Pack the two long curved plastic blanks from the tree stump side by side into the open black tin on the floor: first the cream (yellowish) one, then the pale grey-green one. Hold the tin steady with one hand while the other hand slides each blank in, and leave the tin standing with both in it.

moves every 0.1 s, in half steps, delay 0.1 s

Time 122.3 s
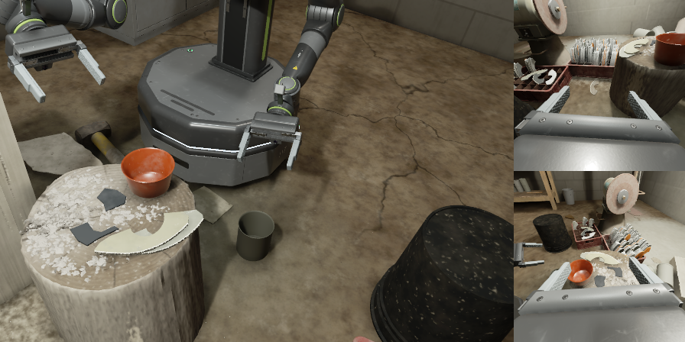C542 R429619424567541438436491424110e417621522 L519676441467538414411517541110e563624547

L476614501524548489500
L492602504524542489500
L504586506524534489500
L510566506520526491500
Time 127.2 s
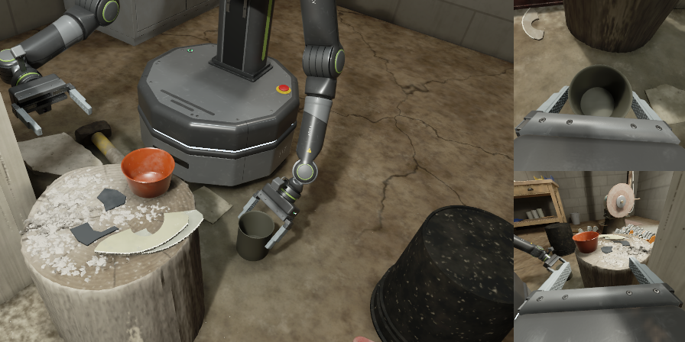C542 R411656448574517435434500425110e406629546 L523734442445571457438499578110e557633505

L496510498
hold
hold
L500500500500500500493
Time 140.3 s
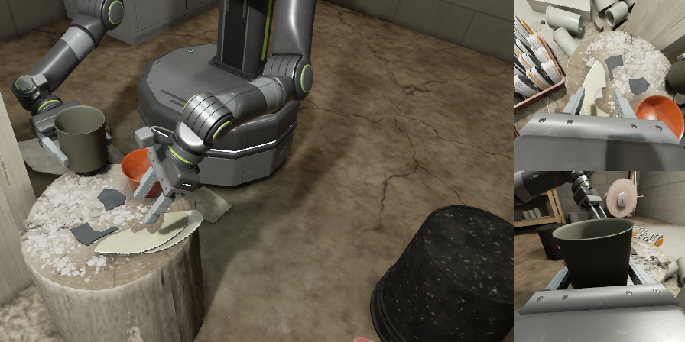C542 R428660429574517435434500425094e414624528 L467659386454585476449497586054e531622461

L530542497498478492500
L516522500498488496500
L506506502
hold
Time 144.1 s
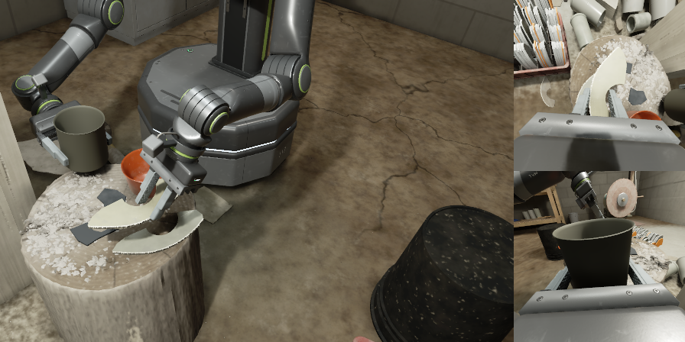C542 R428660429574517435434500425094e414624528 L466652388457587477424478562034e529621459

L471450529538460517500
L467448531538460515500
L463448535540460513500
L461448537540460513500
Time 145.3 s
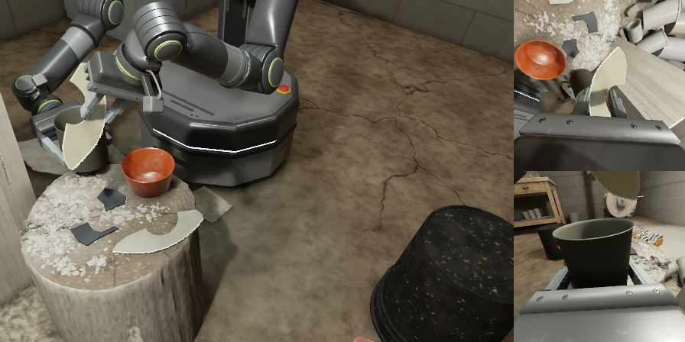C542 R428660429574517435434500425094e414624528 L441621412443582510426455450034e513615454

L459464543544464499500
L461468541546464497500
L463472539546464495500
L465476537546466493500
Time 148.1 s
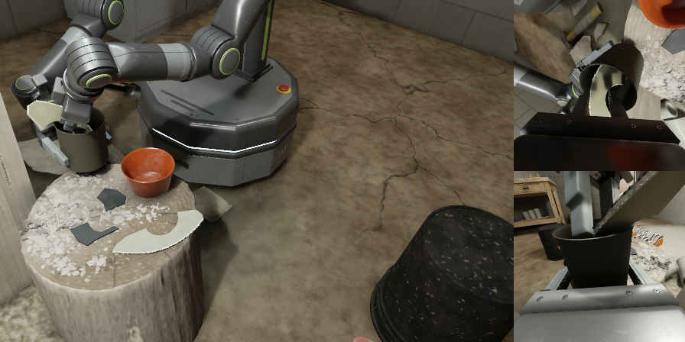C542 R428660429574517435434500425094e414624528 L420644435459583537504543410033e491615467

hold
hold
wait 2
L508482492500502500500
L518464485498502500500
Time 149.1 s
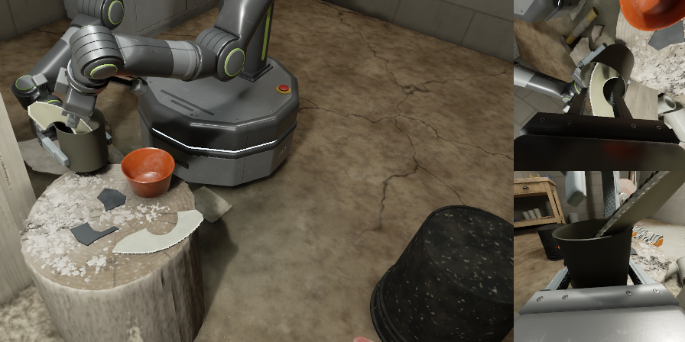C542 R428660429574517435434500425094e414624528 L426635429459584535494536407044e495613461

L537494473468538513500
L539500471466540513500
L537504471464542513500
L539506469464542513500
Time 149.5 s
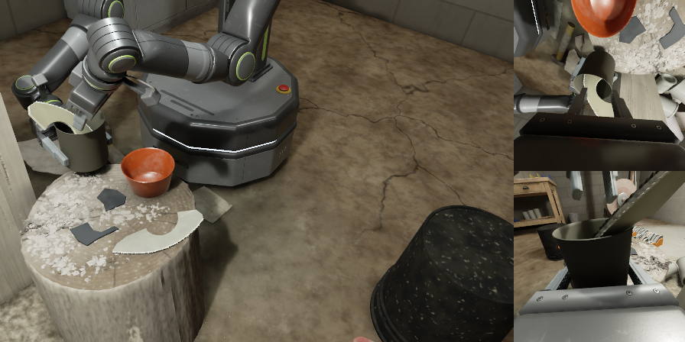C542 R428660429574517435434500425094e414624528 L434634423459588525464510407044e501615460

L539512471464542511500
L539514471464544509500
L539516471464544507500
L541518469464544505500
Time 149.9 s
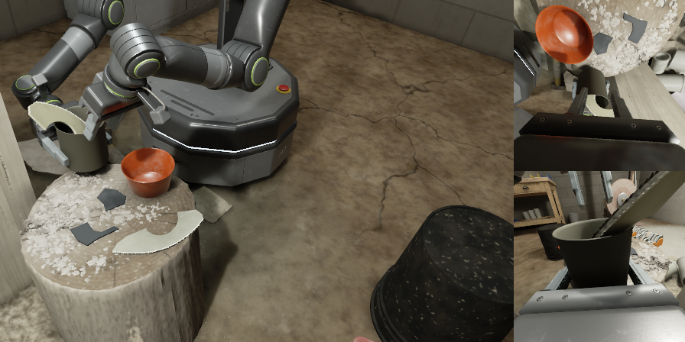C542 R428660429574517435434500425094e414624528 L441637417458589516439485422044e507617460

L541522471464544505500
L541522471464544503510
L541526471462544501500
L541526471462544501500
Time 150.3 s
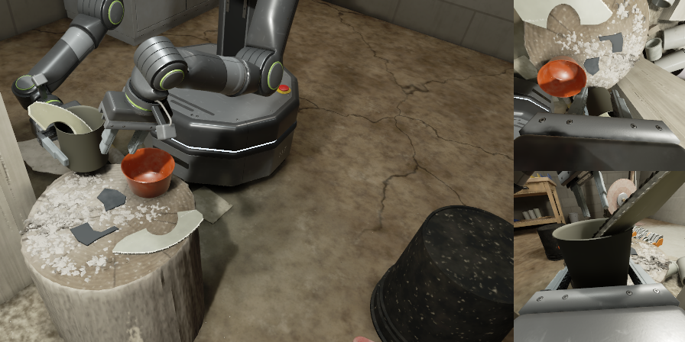C542 R428660429574517435434500425094e414624528 L452643409459591503416463459044e517621461

L543528471464544499500
L541528471464544497500
L541530471464544495500
L541530473464544493500
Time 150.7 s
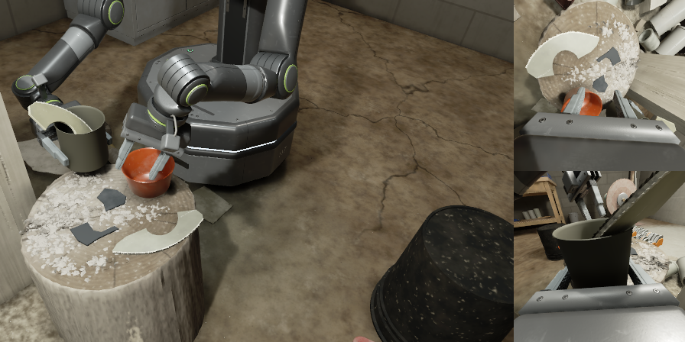C542 R428660429574517435434500425094e414624528 L461649402459591492409459501054e525623463

L541530473464544491500
L541530475464544491500
L539530475464542491500
L539528475464542489500
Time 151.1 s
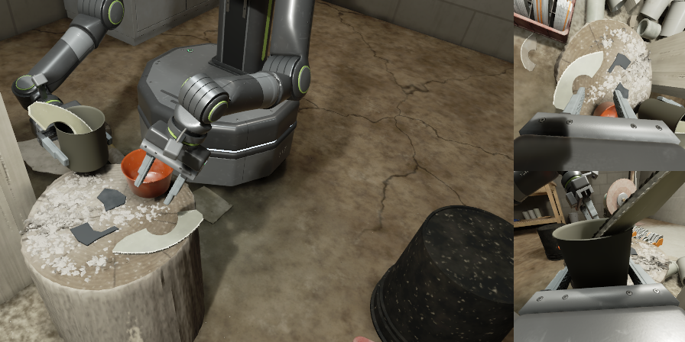C542 R428660429574517435434500425094e414624528 L470657396460590481414470541054e533625465

L537528477466542487500
L535526479466540485500
L531520483472532487500
L522514487478524489500
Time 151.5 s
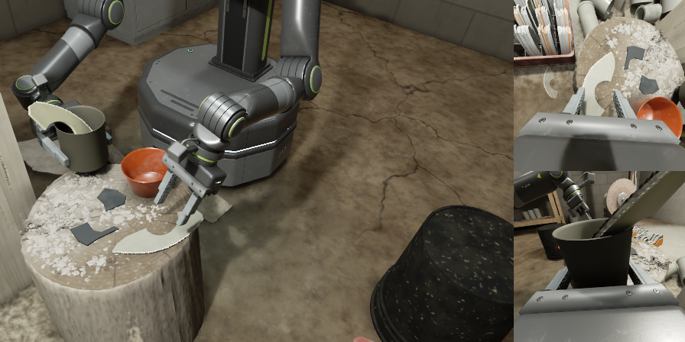C542 R428660429574517435434500425094e414624528 L478663391461587471430492571054e539626468

L512508492488514494500
hold
hold
hold
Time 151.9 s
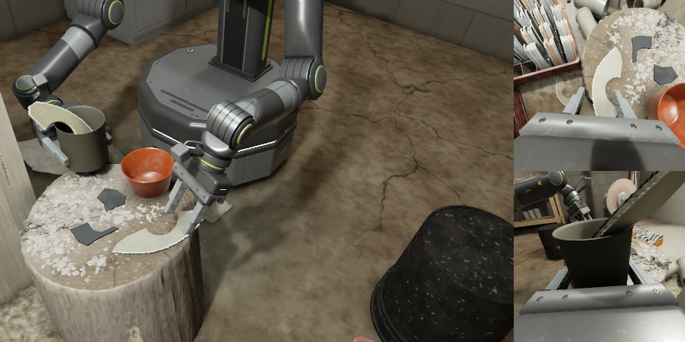C542 R428660429574517435434500425094e414624528 L480665389462587468436500577054e540626468

hold
L492506498500500500493
L486518494
L486524492
L486524492
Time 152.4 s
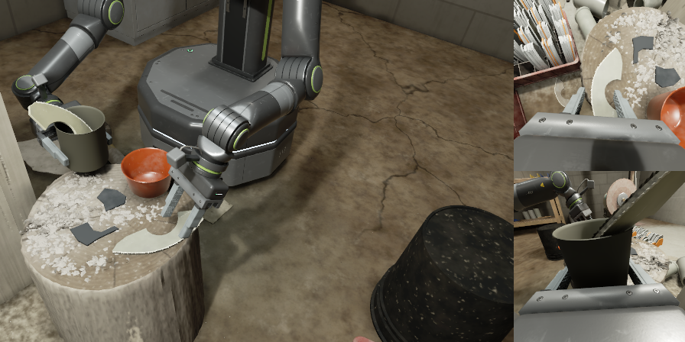C542 R428660429574517435434500425094e414624528 L478668388462587468436500577054e538626468

L488522494
L492520496
L494516496
L496512498
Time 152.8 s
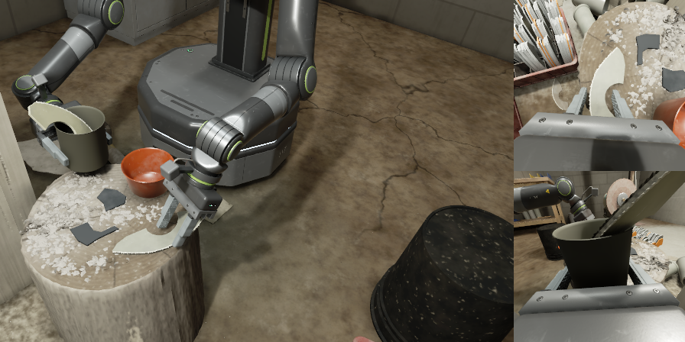C542 R428660429574517435434500425094e414624528 L476674386462587468436500577047e534626467

hold
hold
hold
L502498502500500500493
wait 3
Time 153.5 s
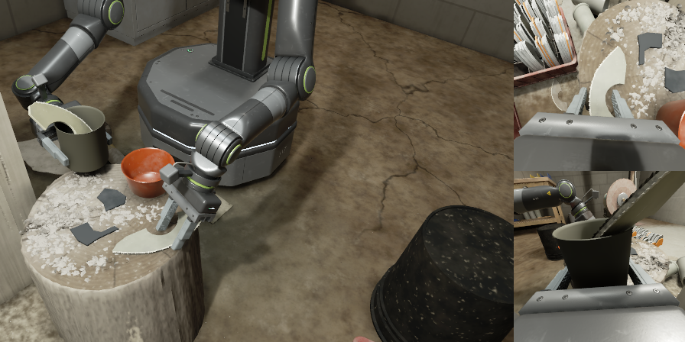C542 R428660429574517435434500425094e414624528 L476674386462587468436500577047e534626467

hold
L500498500500500500493
hold
L500498502500500500493
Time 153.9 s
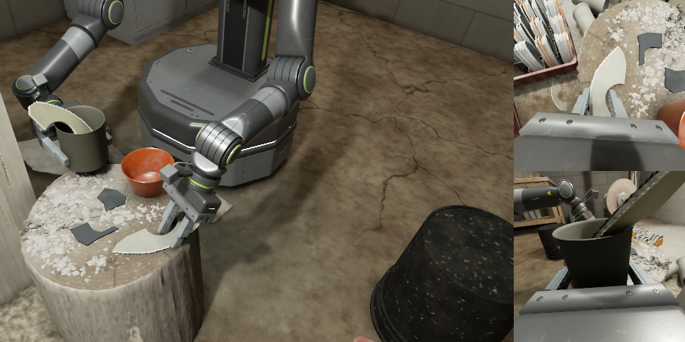C542 R428660429574517435434500425094e414624528 L476674386462587468436500577034e534626467

hold
hold
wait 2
L500486502
L500472504
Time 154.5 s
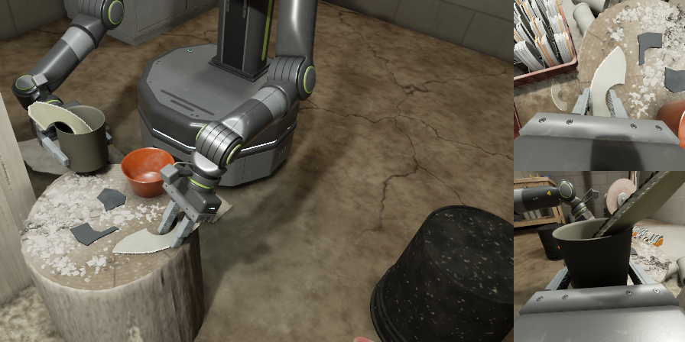C542 R428660429574517435434500425094e414624528 L476673386462587468436500577034e534626467

L502466504
L502466504
L502466504
L502470502
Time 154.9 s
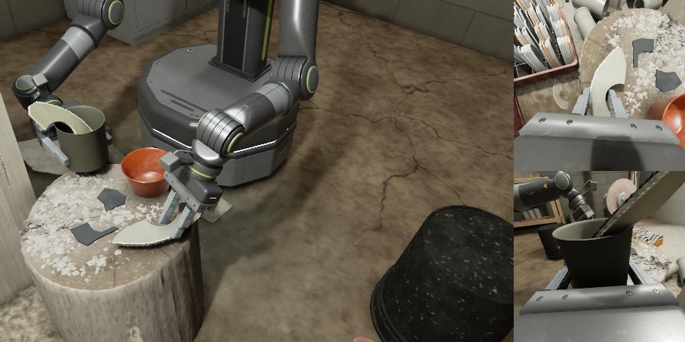C542 R428660429574517435434500425094e414624528 L476666387462587468436500577034e536625467

L502482502
hold
hold
hold
L496482504504494504500
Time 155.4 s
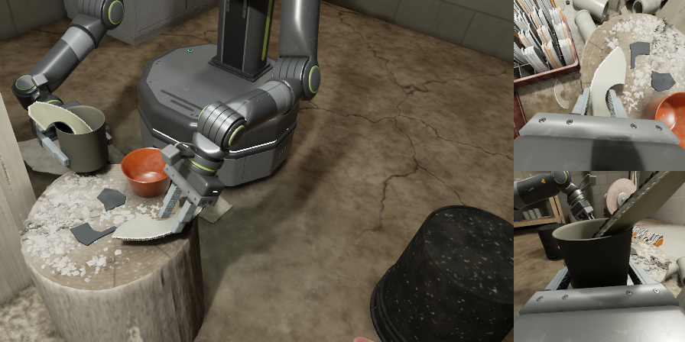C542 R428660429574517435434500425094e414624528 L477664387462587468436500577034e536625466

L494466506510486508500
L490456510516478512500
L484454516522472517500
L475452519527464519500
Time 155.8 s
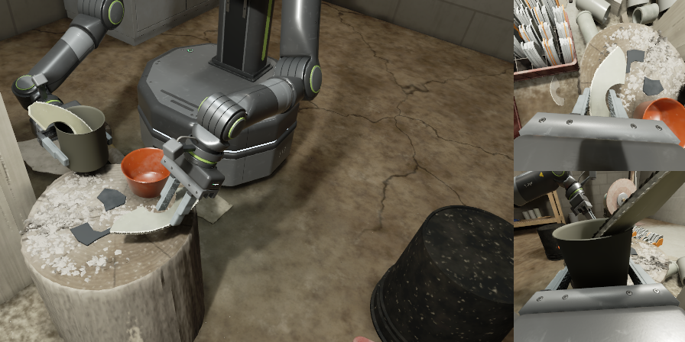C542 R428660429574517435434500425094e414624528 L475659388460587470429490569034e537624465

L471450523533460521500
L465450529535460521500
L463450531535460519500
L457446535536460517500
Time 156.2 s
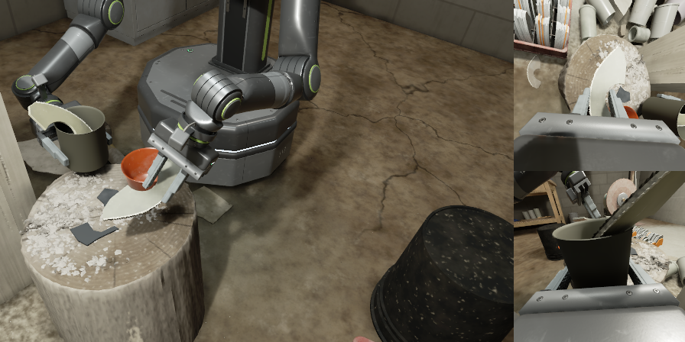C542 R428660429574517435434500425094e414624528 L469648393454586479416465541034e535622462

L455446539538460517500
L453446541538458515500
L451446541540460513500
L449448543540460513500
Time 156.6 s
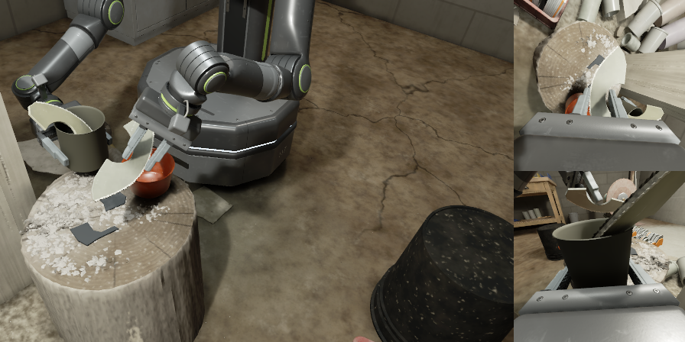C542 R428660429574517435434500425094e414624528 L459637401448585487415448501034e529621460

L449448545540460511500
L449450545542462509500
L449452545542462509500
L449456543542460509500
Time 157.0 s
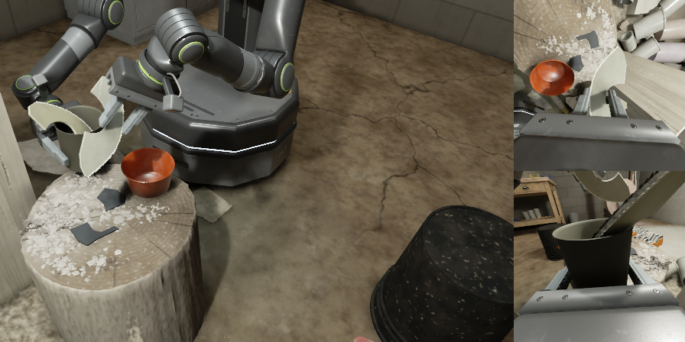C542 R428660429574517435434500425094e414624528 L448626411444583498425448459034e519620459

L451458543544462507500
L453462543544464505500
L455466539544462503500
L457470537544464501500
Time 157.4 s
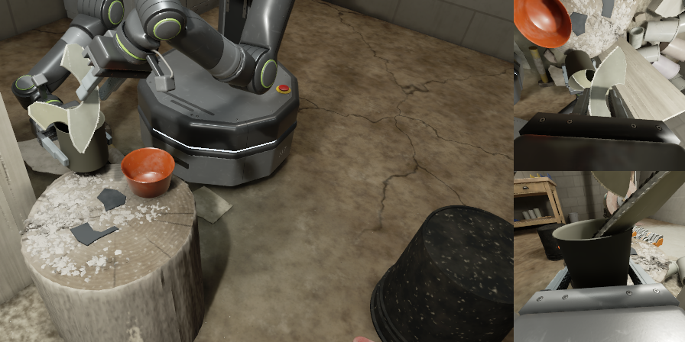C542 R428660429574517435434500425094e414624528 L435616421438578508448467421034e507617460

L461476535544464501500
L465482531546464501500
L469488529546466499500
L473494525546468497500
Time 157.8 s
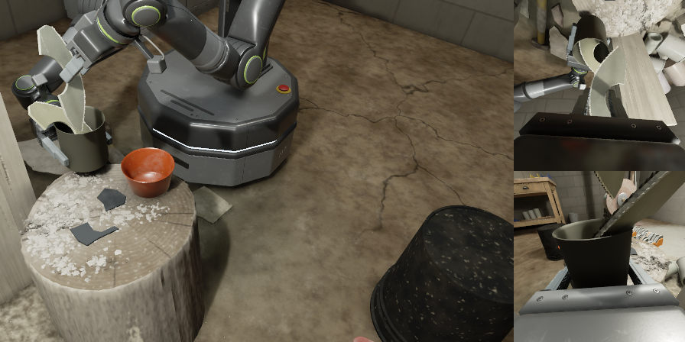C542 R428660429574517435434500425094e414624528 L428612428435575516469494405034e502616461

L477502519544468495500
L486516514538472493500
L490532508532478489500
L494550504522484485500
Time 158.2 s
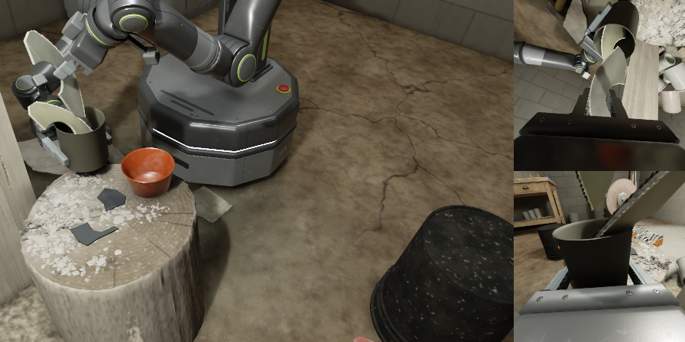C542 R428660429574517435434500425094e414624528 L423614432434570525495530405034e499617463

L498562500511490482500
L500566498505496480500
L500564500501498480500
L498558500499498480500
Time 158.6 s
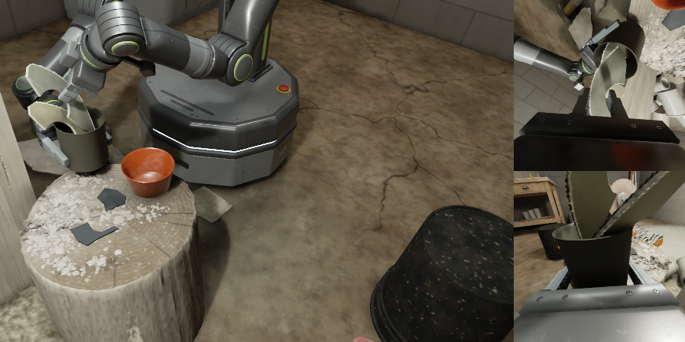C542 R428660429574517435434500425094e414624528 L422628432442577528506538408034e496618467

L498550500499500482500
L498542502498500484500
L500540502498498484500
L498532502500498488500
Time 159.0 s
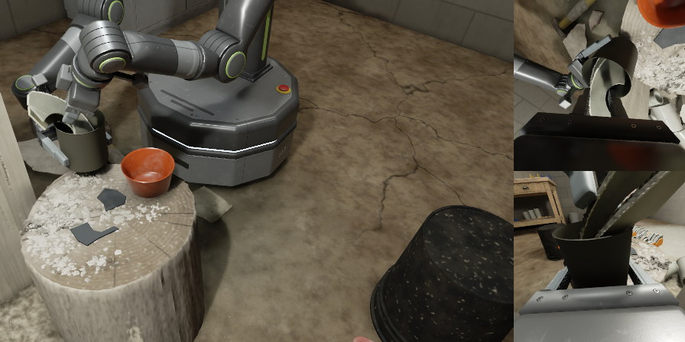C542 R428660429574517435434500425094e414624528 L421638432452583527511536408034e493617468

L498522502500500490500
L500512502
L502502502498500498500
hold
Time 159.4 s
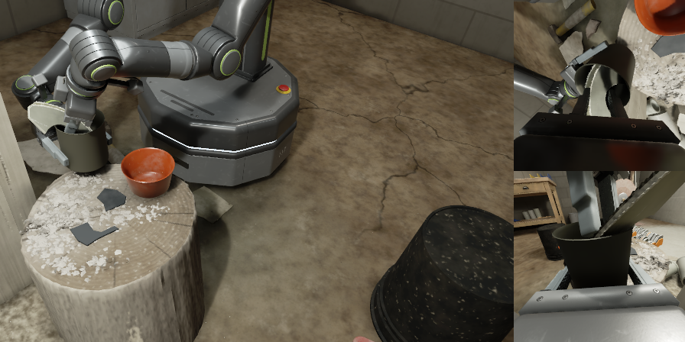C542 R428660429574517435434500425094e414624528 L421644432458587527514535408034e491616469

hold
L500498500500500500510
hold
hold
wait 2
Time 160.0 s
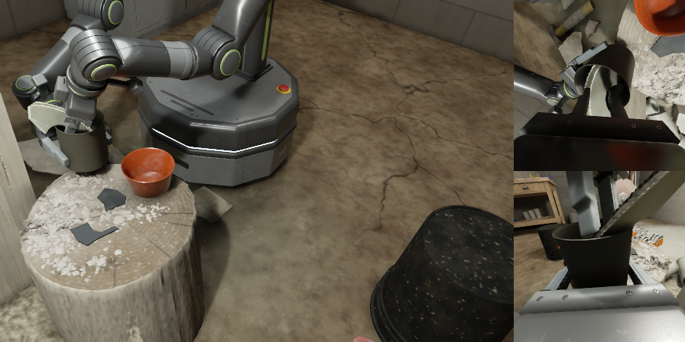C542 R428660429574517435434500425094e414624528 L421644432459587526515535407035e491616470

hold
hold
hold
L510484496
L518468493500502502500
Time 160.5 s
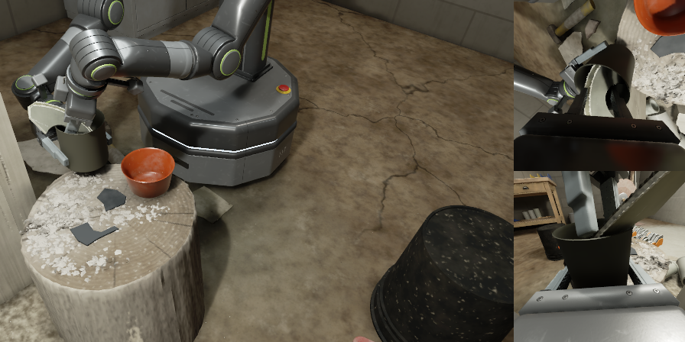C542 R428660429574517435434500425094e414624528 L422643432459587526515535407044e491616469

L522460491496504506500
L526458491492508512500
L530464495487512518500
L530472497483516522540
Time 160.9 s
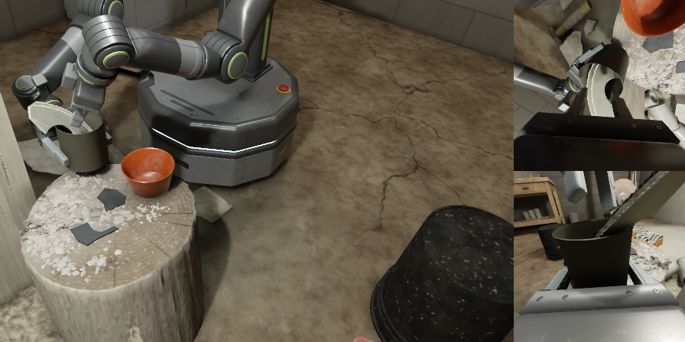C542 R428660429574517435434500425094e414624528 L426635430454585524508531405044e495617467

L528484499479518525540
L528494501477518527540
L526502503477518525540
L524508503479516523540
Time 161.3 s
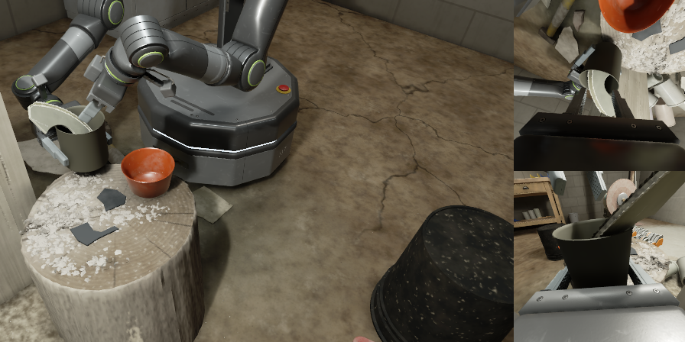C542 R428660429574517435434500425094e414624528 L433633430439578517488513402062e507624470

L520510503481512519540
L514508502486510516534
L508504502492506508500
hold
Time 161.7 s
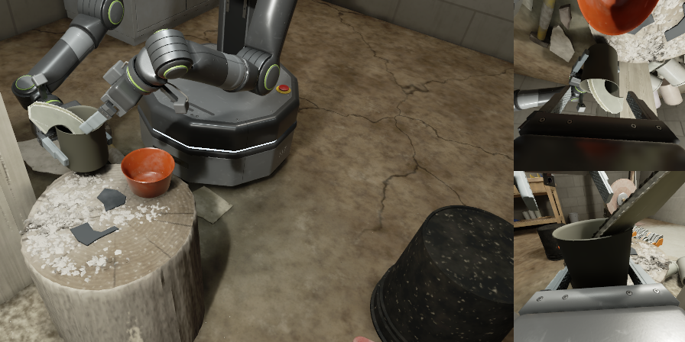C542 R428660429574517435434500425094e414624528 L437635430432572514480501402110e514627474

hold
L490510504500500500500
L478522505
L472532507
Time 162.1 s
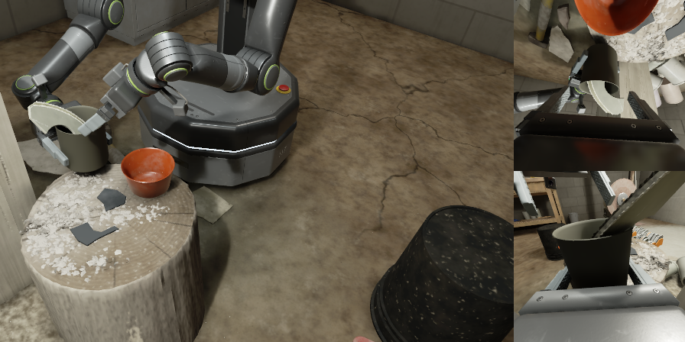C542 R428660429574517435434500425094e414624528 L435637430432572514480500402110e514627474

L468536509
L466538509
L466536509
L470532507
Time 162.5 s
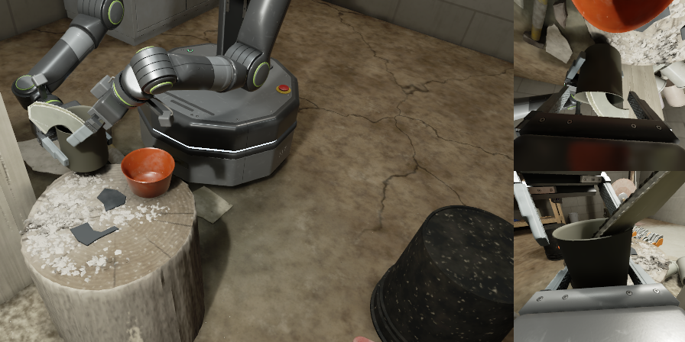C542 R428660429574517435434500425094e414624528 L427646432432572514480501402110e507628479

L476528505
L482522505
L486516504
L492508502
